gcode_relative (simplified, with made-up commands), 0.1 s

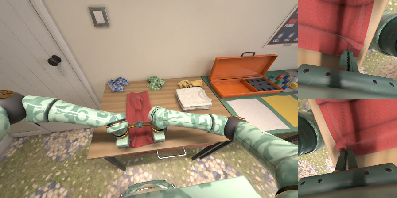R 355 -75 800, -1 4 -100, 100 0 -1, 7. L 356 77 800, 1 -4 -100, -100 0 -1, 3. Base. Head -8 48. Camera 154 -11 1348, 66 -9 -74, -14 -99 0

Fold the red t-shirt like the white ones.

T1 G91 G1 X1.5 Y-0.2 Z9.8 A0.0 B-0.2 C0.0 S5.7
T2 G91 G1 X1.8 Y0.4 Z10.0 A-0.3 B0.1 C0.2 S5.8
